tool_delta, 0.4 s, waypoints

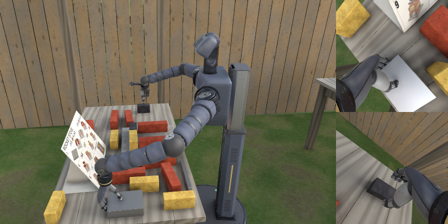R -196 843 2016, 0 100 0, -13 0 99, 72, tips 15 3 124, 20 90 125, 4 90 125, -13 91 122, -28 92 108. L -235 909 963, 60 80 7, 80 -60 -2, 28, tips 15 -25 124, 21 -77 125, 4 -60 125, -12 -65 122, -28 -79 110. Base. Camera 951, 0 43 90, 100 0 0

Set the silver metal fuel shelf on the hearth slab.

R500500500500500500501t500499500i500500500m500500500r500500500l500500500 L502511492501500500472t503471490i500515497m500509496r500505498l500501500 B500500500
